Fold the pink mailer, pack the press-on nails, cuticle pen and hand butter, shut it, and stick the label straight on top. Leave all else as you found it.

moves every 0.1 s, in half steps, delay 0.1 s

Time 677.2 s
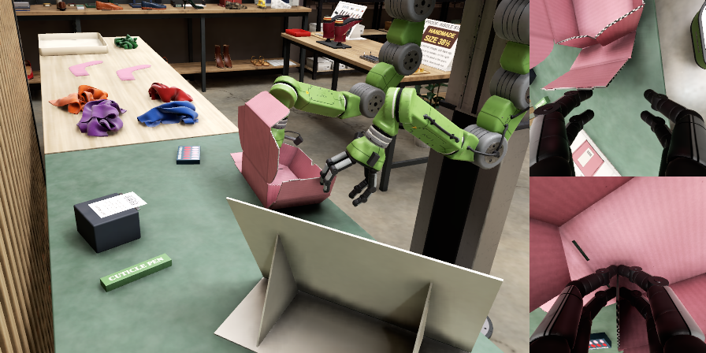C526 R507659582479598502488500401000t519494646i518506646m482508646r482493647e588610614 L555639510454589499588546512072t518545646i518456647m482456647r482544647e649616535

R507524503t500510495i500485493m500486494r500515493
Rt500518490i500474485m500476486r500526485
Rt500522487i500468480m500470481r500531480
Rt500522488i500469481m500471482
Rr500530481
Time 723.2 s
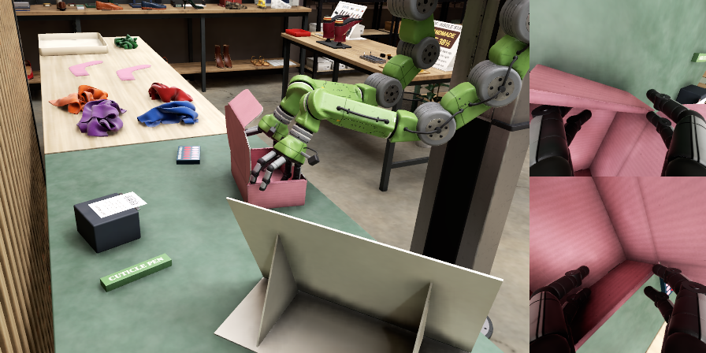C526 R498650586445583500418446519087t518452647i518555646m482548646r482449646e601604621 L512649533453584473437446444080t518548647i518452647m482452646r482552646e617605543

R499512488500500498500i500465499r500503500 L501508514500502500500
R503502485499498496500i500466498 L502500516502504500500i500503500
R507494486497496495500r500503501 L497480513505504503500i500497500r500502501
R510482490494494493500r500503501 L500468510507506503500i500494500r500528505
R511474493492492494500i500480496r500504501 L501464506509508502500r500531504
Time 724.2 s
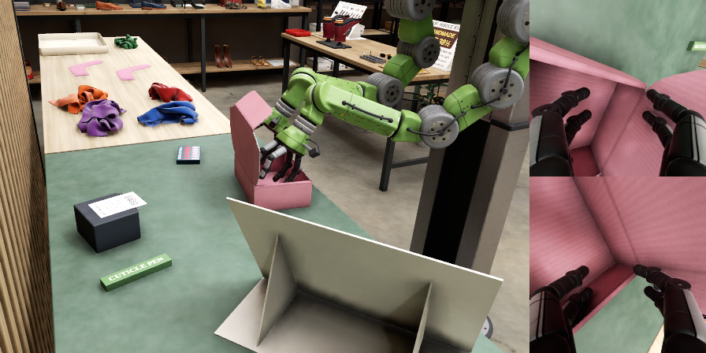C526 R498644582444582492418446519067t518452647i518535647m482548646r482452647e602603621 L511643537448582479437446444080t518548647i518452647m482452646r482547647e620606543

Ri500506499
R504498501
R507498503
R507498503
hold
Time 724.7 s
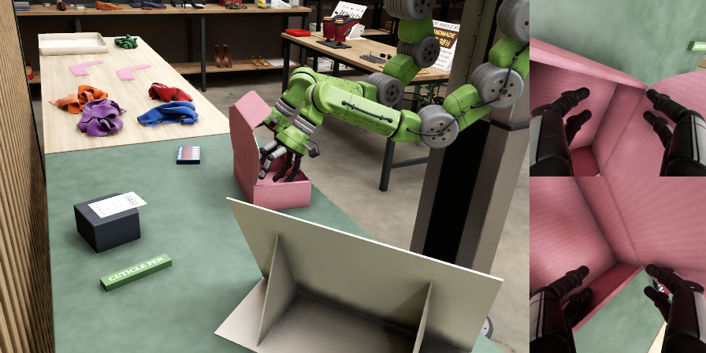C526 R499644582444582492418446519080t518452647i518548646m482548646r482452647e603603621 L511643537448582479437446444080t518548647i518452647m482452646r482548647e620606543

R504500501
hold
hold
R511470504489506498500e505486505 L518466496502500501500e498502500
R521444510478514495500 L533434490504498501500t500497500i500503500m500503500r500498500e511508495
R524438513476518493500e505494505 L546430475504498499500t500495500i500505500m500505500r500495500e516502490
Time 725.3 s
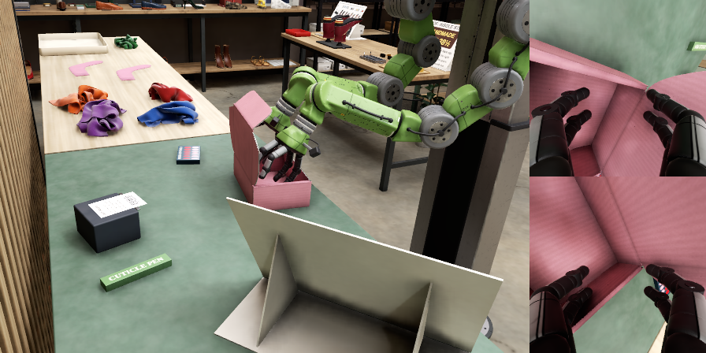C526 R500640583445583489418448525080t518452647i518548646m482548646r482452647e605601623 L513639537447583479438446443080t518548647i518452647m482452646r482548647e621607543

R521448512478520493500e505490505 L552442459503496497500m500505500e508500492
R515466513484524491500 L557454437505494495500t500496500i500505500m500505500r500495500
R511484514487526489500 L561466424506492492500t500499500i500502500m500502500r500499500
R509488514487528489500 L563472418508490490500t500492499i500512499m500512499r500489499
R510488516487528489500 L563472418508490490500t500498500i500502500m500502500r500498500
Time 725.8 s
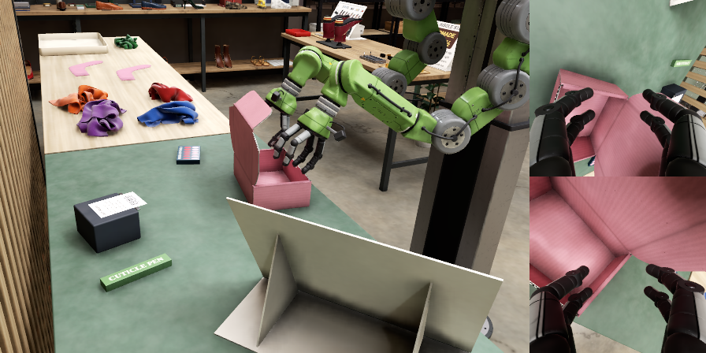C526 R505630587449585486423461550080t518452647i518548646m482548646r482452647e605599624 L528626523451585481439451438068t518542647i518458647m482458646r482543647e627608537

R512490518487528489500 L566472419506490490500t500494499i500508499m500508499r500491499
R512490518489526488500 L566472421506490490500t500502500i500496500m500496500r500503500
R512490518489526488500 L567472419506490490500
R512490518487528489500 L565474417506490490500t500503501m500495501
R510490518487528489500 L565476417506488490500
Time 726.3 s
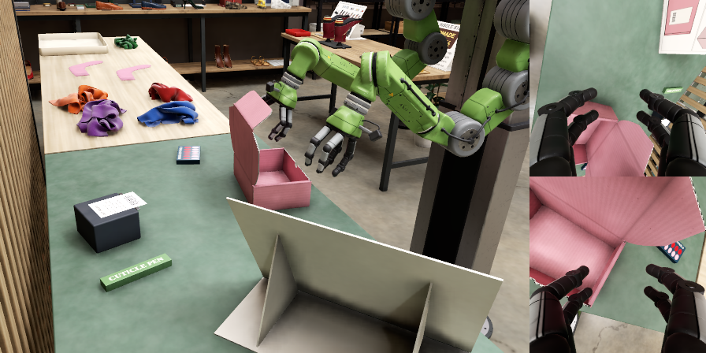C526 R508628591455588488435476572080t518452647i518548646m482548646r482452647e604598624 L545619501460590483441460429062t518540646i518461646m482461646r482539646e631606530

R510490518489526488500 L565474417504488491500
R506492525491524490500 L567474417504490489500
R498494535492518492500 L566474419506490488500
R482494555495510495500 L566476419506490490500
R468496575 L565474417504490491500
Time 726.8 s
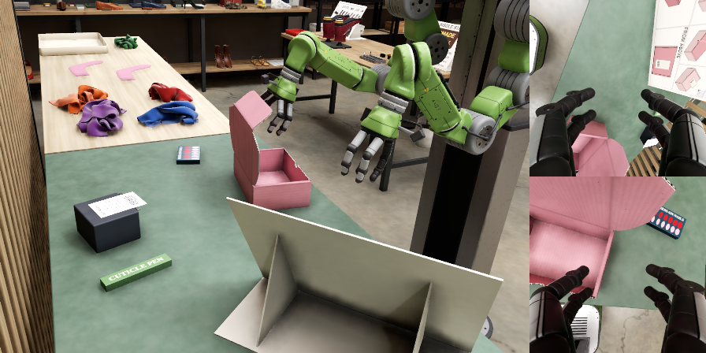C526 R508626599460591488450489586080t518452647i518548646m482548646r482452647e602597624 L562612479468594485445469422064t518540647i518460646m482459647r482541646e634599521

R462498583 L566474419504488491500
R463500578 L561476426504490491500
R477500551 L539484454501494494500
hold
L504498499
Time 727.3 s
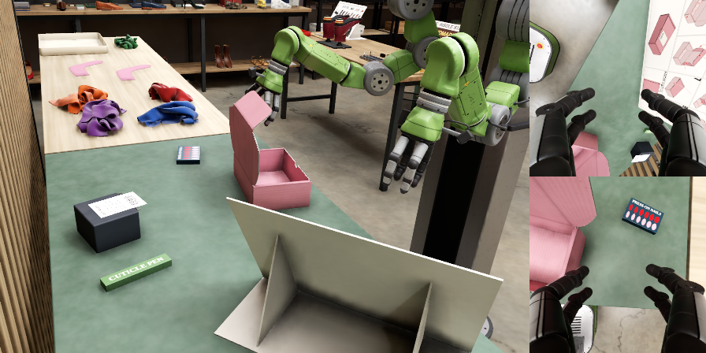C526 R500626616461591488450490586080t518452647i518548646m482548646r482452647e596596627 L576607462475596486450475417064t518540647i518460646m482459647r482541646e635592515

R502498500500502500500
L502498501500500500500
hold
hold
hold
B504502496
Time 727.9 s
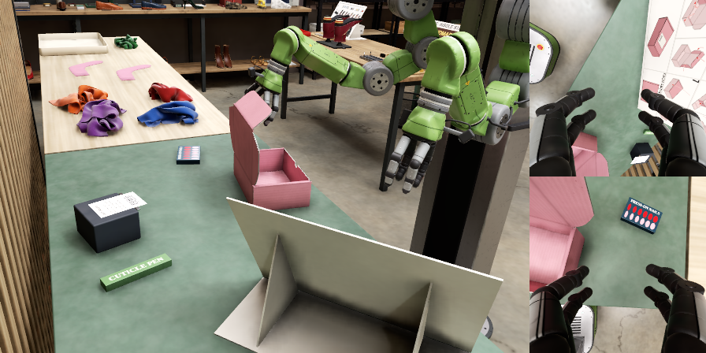C526 R500626616461591489451490587080t518452647i518548646m482548646r482452647e596596626 L576607462476596486450475417064t518540647i518460646m482459647r482541646e635592515

B512507489
B522512482
B530516475
B538520468
B544524462
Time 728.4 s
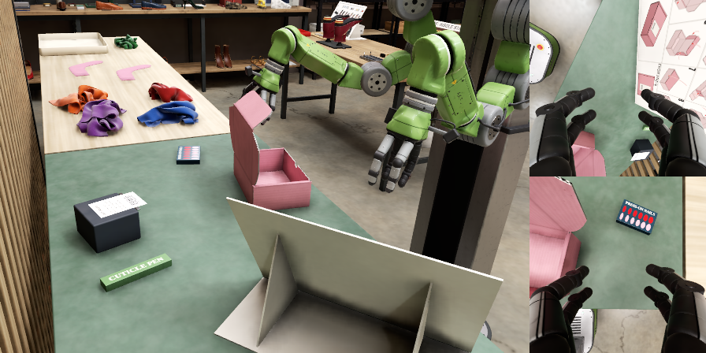C526 R495625617460591491456490589080t518452647i518548646m482548646r482452647e591596619 L562607459475596487445475421064t518540647i518460646m482459647r482541646e621592505

B550526457
B554527454
B557529452
B558530451
B559530450
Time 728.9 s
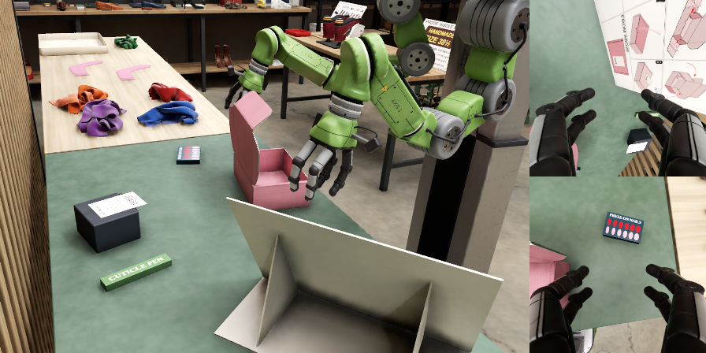C526 R482626617459591498472490595080t518452647i518548646m482548646r482452647e576596604 L521607450473596492432475431064t518540647i518460646m482459647r482541646e587592486

B557529451
B554527454
B549525458
B543523463
B537520468
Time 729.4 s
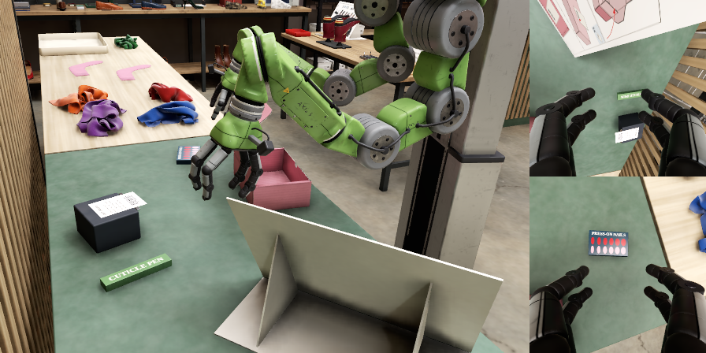C526 R468626620460591505489490599080t518452647i518548646m482548646r482452647e560596592 L478608449472596497421475443064t518540647i518460646m482459647r482541646e551592475

B529516474
B521511482
B512506490
hold
hold
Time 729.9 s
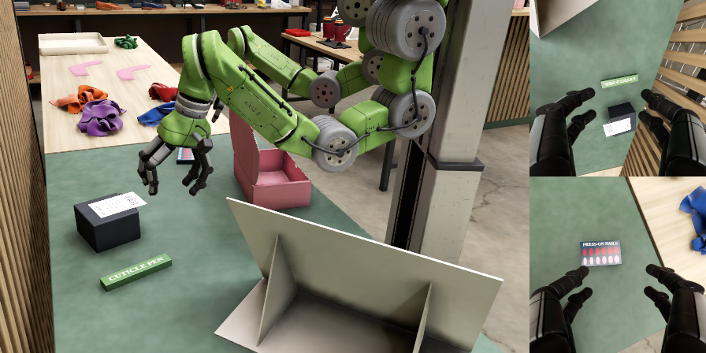C526 R462626623460591508496490599080t518452647i518548646m482548646r482452647e554596588 L460608451472596499417475449064t518540647i518460646m482459647r482541646e538592472

hold
hold
hold
hold
hold
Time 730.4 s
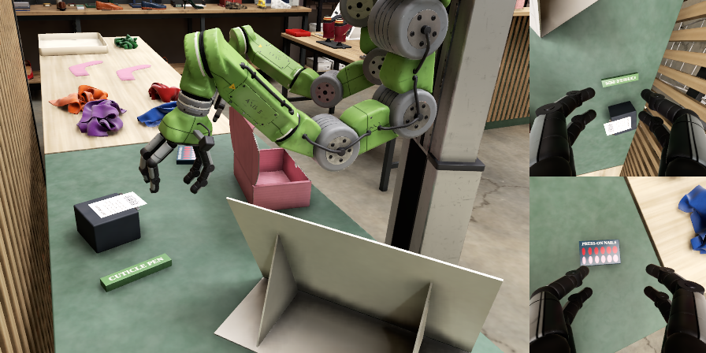C526 R463626623460591508496490599080t518452647i518548646m482548646r482452647e554596589 L461607452472596499417475449064t518540647i518460646m482459647r482541646e538592472

hold
hold
Re498502500 L513514458499494496500e501492487
L520532415500490490500
L521536397501488487500
